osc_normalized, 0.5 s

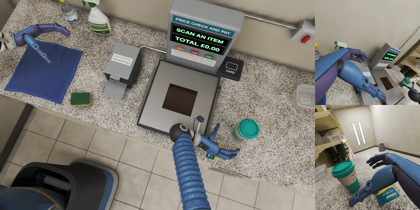R 607 -752 113, 59 -65 -49, -68 -72 14, 116, tips 15 -27 139, 23 111 142, 6 111 142, -11 108 138. L 690 6 364, -6 -95 -29, -100 6 2, 116, tips 15 27 139, 23 -111 142, 6 -111 142, -11 -111 137. Camera 366 -502 1124, 27 9 -96, 31 -95 0

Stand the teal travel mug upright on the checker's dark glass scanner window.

[0.230, -0.265, -0.132, 0.000, 0.000, 0.000, -0.83, 0.001, 0.061, 0.013, 0.000, -0.046, 0.000, -0.001, -0.055, 0.000, 0.000, -0.061, 0.002, 0.002, -0.001, -0.001, 0.000, 0.000, 0.000, -1.00, 0.000, 0.000, 0.000, 0.000, 0.000, 0.000, 0.000, 0.000, 0.000, 0.000, 0.000, 0.000]
